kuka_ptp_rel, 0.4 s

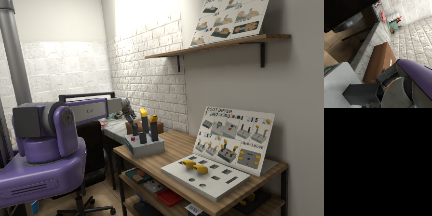R joints -60 84 164 5 -38 -48, 441 680 151, 47 6 -88, -10 99 2, 25, tips 15 27 122, 24 67 123, 6 67 123, -8 29 64, -17 31 56. Torso joints 698. Camera 237 -778 529, 27 94 -19, 95 -29 -9

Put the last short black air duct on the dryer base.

PTP_REL {A1 -0.05, A2 -2.00, A3 2.2, A4 0.17, A5 2.00, A6 -0.21}
GRIP(10.4)
